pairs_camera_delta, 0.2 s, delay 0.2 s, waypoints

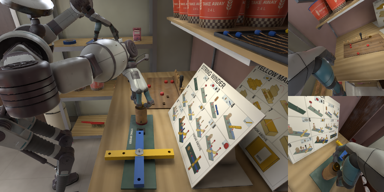R -16 44 782, 3 88 47, 32 44 -84, 10, tips 9 36 133, 41 77 135, 9 56 86. L -243 -354 1111, 2 88 47, -91 21 -35, 119, tips 21 14 152, 30 -130 154, 6 -130 154. Camera 1406, -2 -88 -47

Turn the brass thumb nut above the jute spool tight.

R: position x=+0 y=+0 z=-1 rotation rx=+0.1 ry=-0.4 rz=-0.1 grip=-10 thumb thumb_x=+6 thumb_y=+10 thumb_z=-1 index index_x=-5 index_y=-10 index_z=-3 middle middle_x=+0 middle_y=+0 middle_z=-1 | L: position x=+0 y=+0 z=+0
